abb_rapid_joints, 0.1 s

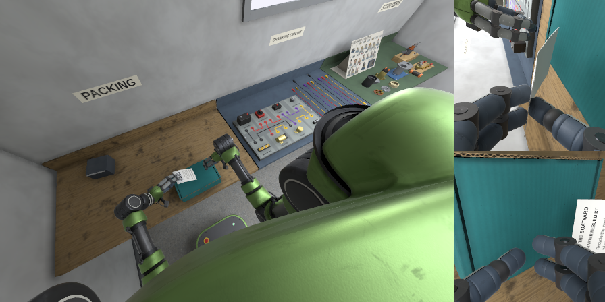R joints -5 -7 113 -2 -96 -86, 448 -106 138, 13 62 -77, -12 78 61, 6, tips 0 -12 146, 12 11 146, -12 11 147. L joints 6 -16 113 32 -83 -76, 444 74 179, 38 -88 -27, -1 29 -96, 0, tips 0 6 145, 12 -6 146, -12 -7 146. Torso joints 781. Base. Camera 90 -32 919, 44 -24 -87, -48 -88 0
T_ROB_R: MoveAbsJ [-5.4,-6.9,112.9,-2.5,-96.1,-85.8], vmax, fine, tool0;
T_ROB_R: g_MoveTo 6.4;
T_ROB_R: Set_thumb [0.0,-12.1,145.6];
T_ROB_R: Set_index [11.5,11.5,146.4];
T_ROB_R: Set_middle [-11.5,11.3,146.8];
T_ROB_L: MoveAbsJ [6.1,-15.7,112.9,31.7,-82.6,-76.1], vmax, fine, tool0;
T_ROB_L: g_MoveTo 0.0;
T_ROB_L: Set_thumb [0.0,6.5,144.7];
T_ROB_L: Set_index [11.5,-5.9,146.0];
T_ROB_L: Set_middle [-11.5,-7.0,146.3];
Set_torso [780.6];
Set_base [0.0,0.0,0.0];

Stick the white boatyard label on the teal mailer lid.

T_ROB_R: g_MoveTo 6.9;
T_ROB_R: Set_thumb [0.0,-12.4,145.7];
T_ROB_R: Set_index [11.5,11.1,147.2];
T_ROB_R: Set_middle [-11.5,11.0,147.2];
T_ROB_L: MoveAbsJ [-0.5,-15.3,111.6,30.4,-79.4,-71.8], vmax, fine, tool0;
T_ROB_L: g_MoveTo 0.6;
T_ROB_L: Set_thumb [0.0,-2.0,140.7];
T_ROB_L: Set_index [11.5,1.3,142.9];
T_ROB_L: Set_middle [-11.5,-0.1,143.0];
Set_base [0.1,0.0,0.0];
